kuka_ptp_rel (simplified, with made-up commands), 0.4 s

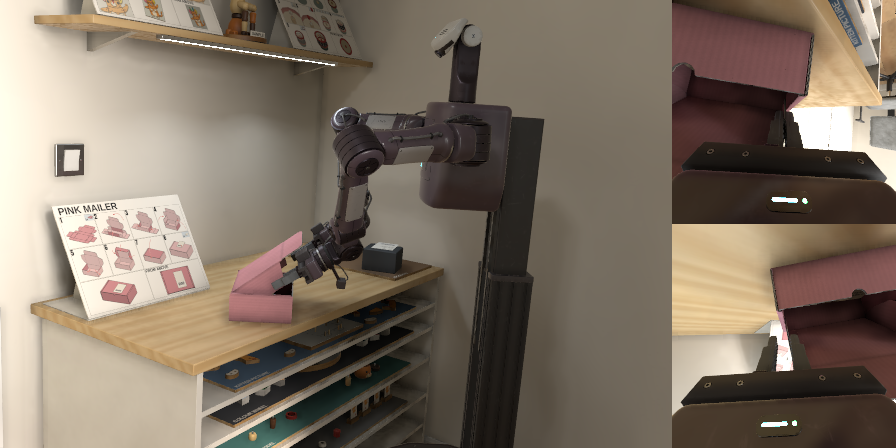R joints 94 32 -144 122 1 -71 136, 472 -106 126, 81 7 -58, -2 100 9, 18. L joints 87 30 -138 112 -4 -73 140, 510 120 101, 84 3 -54, -8 99 -7, 2. Torso joints 771. Base. Camera 423 1802 569, -3 -98 -18, -100 2 7

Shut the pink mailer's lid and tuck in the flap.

R: PTP_REL {A1 -2.04, A2 16.09, A3 -1.58, A4 4.66, A5 19.74, A6 11.52, A7 -29.00}
R: GRIP(23.3)
L: PTP_REL {A1 0.12, A2 0.15, A3 0.00, A4 0.12, A5 0.01, A6 0.08, A7 -0.05}
L: GRIP(3.0)
SET_torso({t1 -0.9})
